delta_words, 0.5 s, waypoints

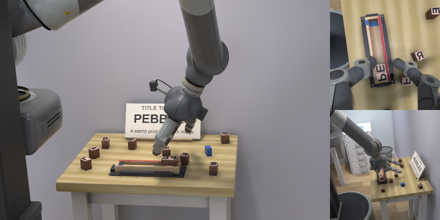R -24 508 1391, -43 88 20, 34 -4 94, 32, tips 0 -29 176, 30 126 155, 0 27 178, -30 126 155. Camera 587, -1 29 96, 100 3 0

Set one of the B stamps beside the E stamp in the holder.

R left 37 away 38 tipaway 2 cw 34 tipleft 2t500500500i500500500m500500500r500500500
